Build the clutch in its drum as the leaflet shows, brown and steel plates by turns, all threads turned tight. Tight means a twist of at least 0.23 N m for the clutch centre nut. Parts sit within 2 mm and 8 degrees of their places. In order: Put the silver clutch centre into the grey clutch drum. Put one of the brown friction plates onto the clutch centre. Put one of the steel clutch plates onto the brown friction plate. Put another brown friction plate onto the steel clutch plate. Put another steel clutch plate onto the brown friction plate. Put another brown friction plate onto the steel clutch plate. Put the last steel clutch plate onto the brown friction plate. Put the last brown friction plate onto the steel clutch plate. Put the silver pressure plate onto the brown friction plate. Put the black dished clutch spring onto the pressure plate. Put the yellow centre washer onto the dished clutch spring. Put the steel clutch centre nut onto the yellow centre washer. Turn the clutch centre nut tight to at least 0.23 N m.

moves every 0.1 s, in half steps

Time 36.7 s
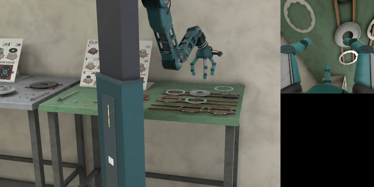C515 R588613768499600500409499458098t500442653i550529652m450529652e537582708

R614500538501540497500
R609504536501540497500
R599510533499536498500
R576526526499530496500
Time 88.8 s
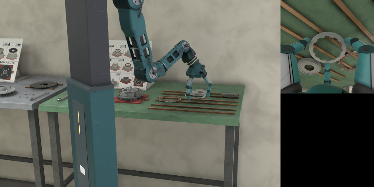C515 R566624714500600500402500518103t500440653i552530652m449530653e504587673

R452420514500474500500
R418442519498468501500
R389470526498464501500
R377490530501464502500
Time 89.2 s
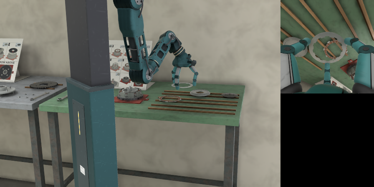C515 R547614719501600500400501493103t500441653i552530652m449530653e498589671

R377498530501464502500i493495500m508494500
R377502528499464503500i493495500m507494500
R377502530499462503500i493495500m507494500
R377502530501462502500i493495500m507494500
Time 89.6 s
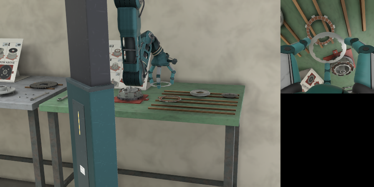C515 R520613726501600500406501466103t500440653i552530652m449530653e490590666

R377502530501464502500i493495500m507494500
R379502529501466502500i493495500m507493500
R389502528499468503500i493495500m507493500
R404502523499472504500i493495500m507493500
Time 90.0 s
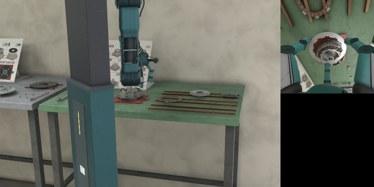C515 R495614732501600500417501444102t500440653i552530652m449530653e486590666

R420504520501476504500i493495500m507493500
R440508516501482502500i493495500m507493500
R459508509501488502500i493494500m507493500
R478504505501494502500i494494500m507493500
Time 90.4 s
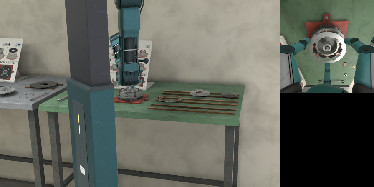C515 R484615735501600500425501434102t500440653i552530652m449530653e484590667

Ri494495500m507493500
Ri494495500m507493500
Ri494495500m507493500
R500500500i494495501m507493500
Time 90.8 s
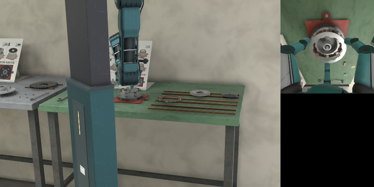C515 R483615735500600500425500434102t500440653i552530652m449530653e484590667

R501504502i494495501m507493500
R501510504i494494500m507492500
R501524502i494494500m506493500
R500534500i494494500m506492500
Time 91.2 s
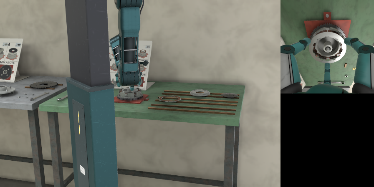C515 R483619736500600500425500434102t500441653i552530653m449530653e484590667

R499524498t500507500i494494500m506492500
Ri494494500m506492500
Ri494495500m506492500
Ri494495500m506492500
Rt500505500i496496500m505494500
Rt500502500i498499500m502498500
Rt500499500i501500500m499500500
Rt500498500m499501500
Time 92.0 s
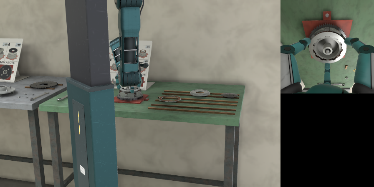C515 R483621735500600500425500434104t500440653i553531652m448530652e485590665

Rt500498500i501501500m498501500
Rt500498500i502501500m498501500
Rt500494500i505503500m495503500
Rt500491500i510506500m491505500
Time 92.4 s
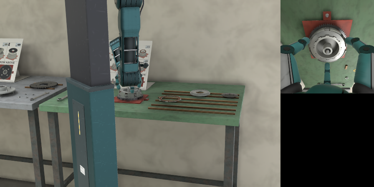C515 R483621735500600500425500434110t500437653i555532653m445532653e485590665

Rt500487500i512507500m487507500
Rt500483500i511507501m489507501
Rt500488500i508505500m489506500
Ri506503500
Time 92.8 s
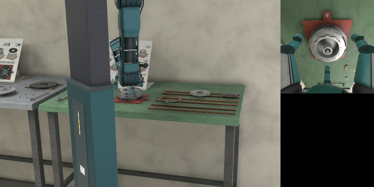C515 R483621735500600500425500434145t500418653i570540653m430540653e485590665

Ri503502499
Rt500498500
R500500500500496500500t500508500i497498500m503498500
R501498502500486500500t500513500i492495500m508495500
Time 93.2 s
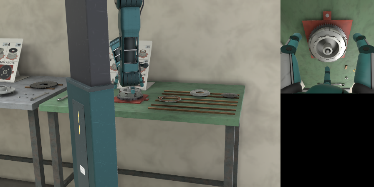C515 R483621735500600500426500433148t500418653i572541653m428542653e485590665

R502496499500474500500i490494500m509495500
R500494500500462500500t500507499i491495499m509495499
R500494500500454500500t500505499i491495499m509495499
R500494500500452500500t500504500i490494500m509495500
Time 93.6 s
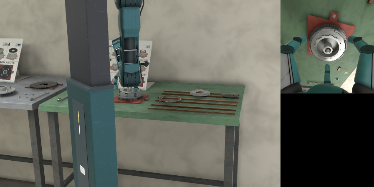C515 R483620736500600500446500416120t500431652i559534652m440534653e486590662

R500494500500456500500t500505500i489494500m510494500
R502494499500462500500t500506500i489493500m511494500
R502496499500470500500t500508500i490494500m510494500
R500498500501478502500t500508500i495497500m504498500
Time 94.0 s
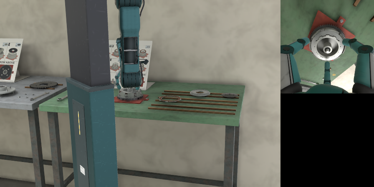C515 R484618736501600500473500404096t500439652i546527652m453527652e487591660

R500498500501484502500t500508500i496498500m504497500
R500498500500492500500t500508500m503498500
Rt500498500i497498500
Rt500506499i488493498m513492498
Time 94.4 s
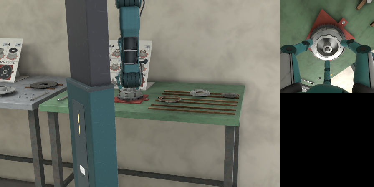C515 R483618736500600500480500402085t500447653i543525652m456525653e487591660

Rt500503500i500500501m501499500
Rt500505500
Ri506503501
hold
